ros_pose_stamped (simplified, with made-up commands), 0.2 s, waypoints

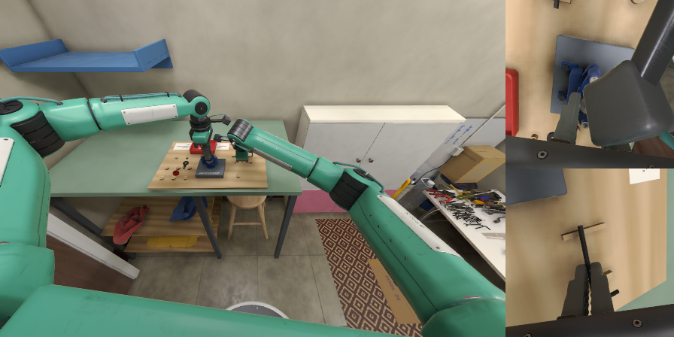R 709 117 50, 48 7 -88, 87 10 48, 4. L 644 249 101, 0 0 -100, -99 -11 0, 21. Camera 138 11 536, 71 8 -70, 11 -99 0
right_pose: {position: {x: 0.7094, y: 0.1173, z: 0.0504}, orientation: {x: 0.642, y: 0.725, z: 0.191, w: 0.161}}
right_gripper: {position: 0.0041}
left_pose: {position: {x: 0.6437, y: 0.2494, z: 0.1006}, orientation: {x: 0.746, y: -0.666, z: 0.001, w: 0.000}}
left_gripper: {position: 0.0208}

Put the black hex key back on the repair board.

right_pose: {position: {x: 0.7094, y: 0.1172, z: 0.0504}, orientation: {x: 0.642, y: 0.725, z: 0.191, w: 0.161}}
right_gripper: {position: 0.0000}
left_pose: {position: {x: 0.6440, y: 0.2492, z: 0.1004}, orientation: {x: 0.746, y: -0.666, z: 0.001, w: 0.000}}
left_gripper: {position: 0.0348}
